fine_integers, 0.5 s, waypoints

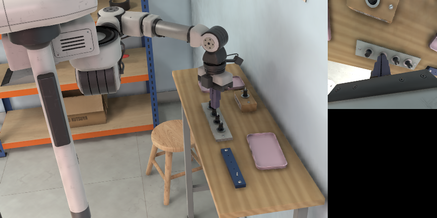R 604 81 852, 0 0 -100, 33 -94 0, 1. Base. Camera 120 -1015 1579, 23 82 -52, 95 -31 -7
60445,8084,85221,30930,5283,28,62,0,0,0

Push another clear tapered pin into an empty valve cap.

60397,8075,85576,30945,5286,76,0,0,-3,0
